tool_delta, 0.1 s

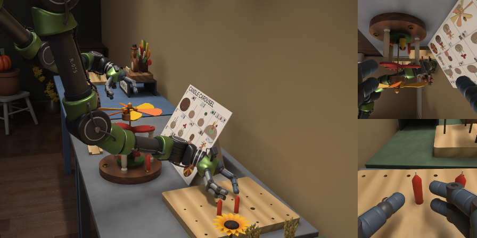R 176 608 1123, 49 34 -80, -85 0 -52, 28, tips 0 -23 146, 12 22 147, -12 22 146. L -226 463 1715, 38 51 -77, 91 -9 40, 90, tips 0 54 145, 12 -53 146, -12 -53 146. Base. Camera 685, 1 32 95, 100 -3 0

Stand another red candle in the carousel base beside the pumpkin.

R498499516500500500500t500500500i500500500m500500500 L500500500500500500501t500501500i500500500m500500500 B500500500
